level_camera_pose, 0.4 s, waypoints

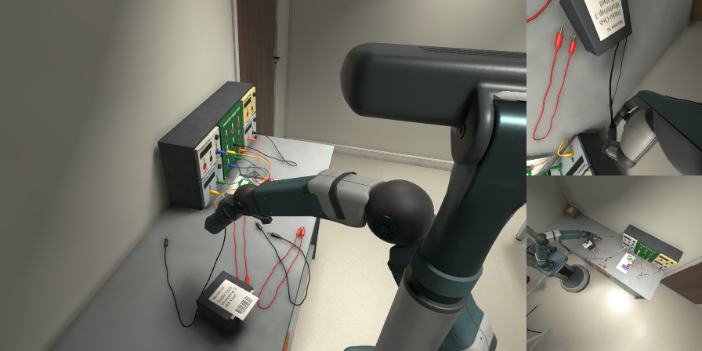R -130 657 720, -11 46 88, -73 56 -38, 2, tips 18 34 106, 19 57 108, 7 45 62. Base. Camera 857, 0 58 81, 100 0 0
R467664430489546588427556462002t500500500i500500500m500500500 B500500500

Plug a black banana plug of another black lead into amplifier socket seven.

R467664430489546588427556461000t501504498i501496498 B595500496
